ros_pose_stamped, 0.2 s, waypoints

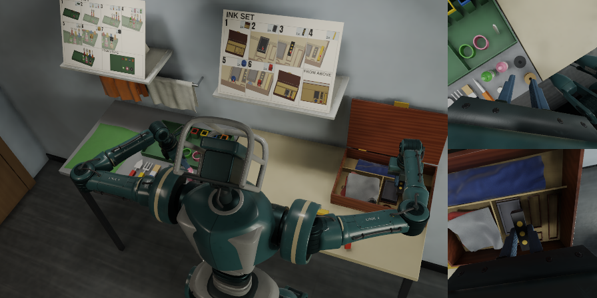R 515 -446 95, 1 1 -100, 6 -100 -1, 21. L 316 347 181, 14 -21 -97, -70 -71 5, 31. Base. Camera -568 -419 1512, 56 36 -75, 39 -91 -15
right_pose: {position: {x: 0.5152, y: -0.4459, z: 0.0947}, orientation: {x: -1.000, y: -0.029, z: -0.004, w: 0.006}}
right_gripper: {position: 0.0213}
left_pose: {position: {x: 0.3157, y: 0.3468, z: 0.1812}, orientation: {x: 0.918, y: -0.375, z: 0.105, w: 0.072}}
left_gripper: {position: 0.0306}
base: {forward: 0.0000, left: 0.0000, turn_left: 0.000}

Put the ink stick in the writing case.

right_pose: {position: {x: 0.5212, y: -0.4676, z: 0.0857}, orientation: {x: -1.000, y: -0.007, z: -0.009, w: 0.006}}
right_gripper: {position: 0.0155}
left_pose: {position: {x: 0.3157, y: 0.3468, z: 0.1811}, orientation: {x: 0.918, y: -0.375, z: 0.105, w: 0.072}}
base: {forward: 0.0001, left: 0.0000, turn_left: 0.000}
